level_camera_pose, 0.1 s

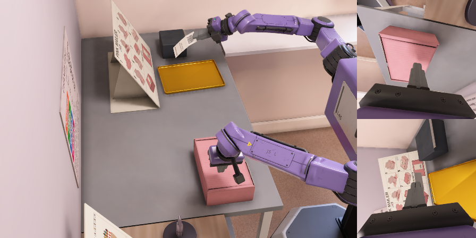R 69 1016 1601, -86 45 22, 48 88 7, 0. L 126 1058 930, -7 93 35, -99 -2 -15, 0. Camera 1186, 0 68 74, 100 0 0
R517754650414545522548588507000 L531765483493593535401498485000

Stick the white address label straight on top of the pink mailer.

R518752634414546521548587508000 L526765480494593537401500485000
